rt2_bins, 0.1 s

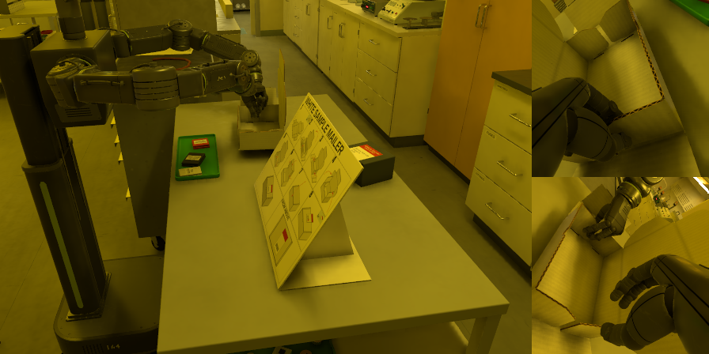R 562 -84 137, 28 5 -96, 37 92 16, 24, tips 12 21 104, 19 58 105, 5 58 105, -9 34 56, -18 33 50. L 582 157 34, -9 0 -100, -18 98 2, 0, tips 10 -35 103, 20 -41 105, 5 -45 105, -9 -36 47, -18 -35 42. Base. Camera 404 -1365 621, 12 86 -49, 99 -15 -2

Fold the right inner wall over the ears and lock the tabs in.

0 127 127 130 129 129 127 179 128 128 128 128 128 128 128 128 128 128 128 128 128 128 128 128 128 128 128 128 128 255 128 128 128 128 128 128 128 128 128 128 128 128 128 128 128 128 128 128
